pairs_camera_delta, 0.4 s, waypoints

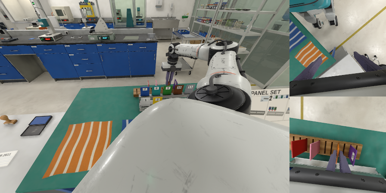R 184 -103 798, 0 74 67, 100 -5 6, 12. L -377 210 82, 0 74 67, -47 59 -66, 128. Base. Head -62 42. Camera 549, 0 -74 -67

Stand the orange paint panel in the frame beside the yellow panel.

R: position x=+0 y=-5 z=-4 grip=-12 | L: position x=+0 y=+0 z=+0 | base forward=+0 left=+0 turn_left=+0.0 | head pan=+0.1 tilt=+0.0
